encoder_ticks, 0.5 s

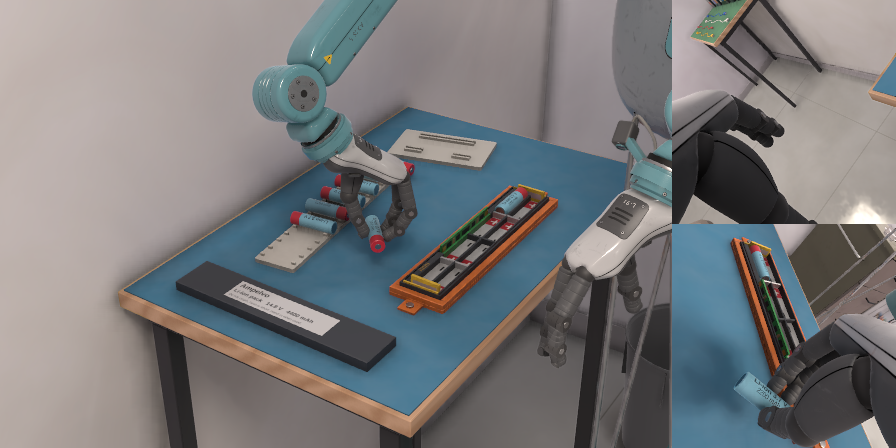R joints 20 50 -47 68 -99 87 35, 251 -404 59, 2 -2 -100, -85 52 -3, 13, tips 15 33 124, 21 61 125, 4 62 125. L joints 5 6 -65 104 -28 -84 65, 282 -25 134, 0 0 -100, -100 0 0, 96, tips 15 12 123, 21 -106 124, 4 -106 125. Torso joints 488. Base. Camera 957 497 736, -50 -70 -51, -80 60 -3
2275,2617,1511,2821,921,3035,2444,13,15,33,124,21,61,125,4,62,125,2109,2112,1308,3229,1734,1087,2784,96,15,12,123,21,-106,124,4,-106,125,488,0,0,2048

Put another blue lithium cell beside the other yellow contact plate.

2145,2660,1577,2969,987,2883,2705,0,16,43,121,20,55,123,4,59,124,2109,2112,1308,3229,1733,1087,2784,96,15,12,123,21,-106,124,4,-106,125,488,0,0,2048
